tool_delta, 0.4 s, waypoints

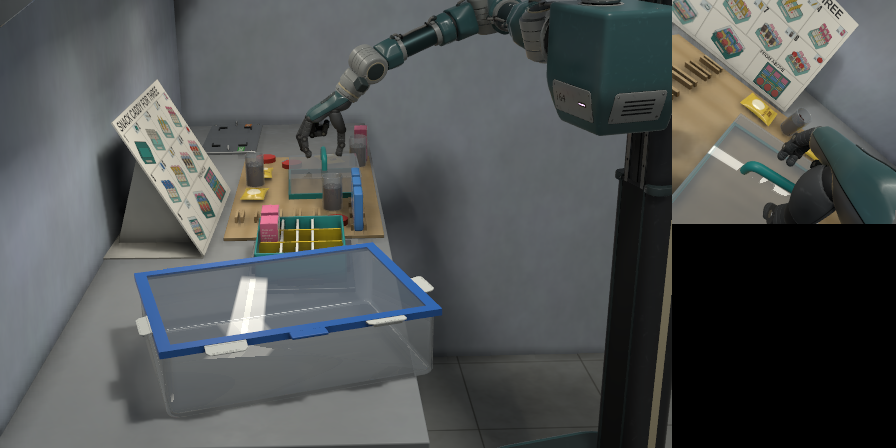R -38 553 2084, 0 100 0, -100 0 -1, 54, tips 14 12 125, 24 81 126, 6 81 126, -10 40 66, -22 39 60. Base. Camera 644, -1 33 94, 100 2 0

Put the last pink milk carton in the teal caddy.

R499500470500499499499t500500500i500500500m500500500r500500500l500501499 B500500500
